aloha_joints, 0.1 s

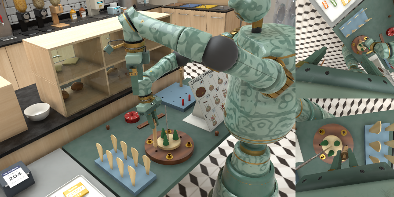R joints 84 -7 -88 52 -119 104 58, 482 86 184, -22 13 -97, 53 84 0, 20. L joints 135 38 -113 78 162 -123 79, 507 267 480, 0 0 -100, 0 -100 0, 110. Torso joints 370. Base. Camera 374 1057 853, 12 -87 -48, -99 -9 -7
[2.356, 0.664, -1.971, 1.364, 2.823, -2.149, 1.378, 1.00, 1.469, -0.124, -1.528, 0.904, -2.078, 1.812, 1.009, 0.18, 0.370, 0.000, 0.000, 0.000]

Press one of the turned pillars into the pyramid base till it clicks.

[2.356, 0.664, -1.971, 1.365, 2.823, -2.149, 1.378, 1.00, 1.462, -0.132, -1.529, 0.896, -2.080, 1.805, 1.012, 0.00, 0.370, 0.000, 0.000, 0.000]
